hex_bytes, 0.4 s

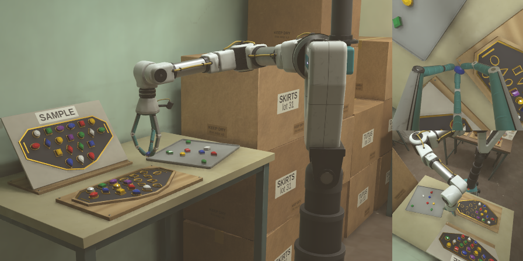R -171 507 1782, 0 100 0, -26 0 -97, 16, tips 0 -14 199, 13 7 199, -13 7 199. Base. Camera 569, 0 23 97, 100 0 0

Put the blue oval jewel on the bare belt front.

7BAD6881D7FE7EFA8FFDB800800800800800800800800800800800800
